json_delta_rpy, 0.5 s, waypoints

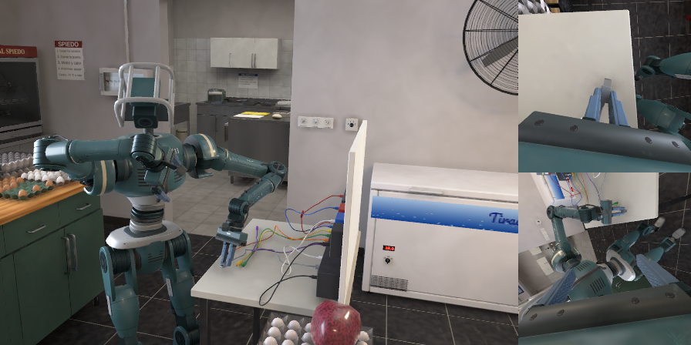R 418 -114 412, -48 61 -62, 35 -52 -78, 110. L 330 149 39, 9 -33 -94, -96 -30 1, 15. Base. Camera 1606 -738 771, -75 61 -24, 63 78 2

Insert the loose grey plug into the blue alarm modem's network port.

{"left": {"position": {"x": 51.3, "y": 61.5, "z": 91.8}, "rotation": {"roll": 0.3, "pitch": -0.7, "yaw": 30.0}, "grip": 0.00}, "base": {"forward": 0.1, "left": 0.1, "turn_left": 0.0}}
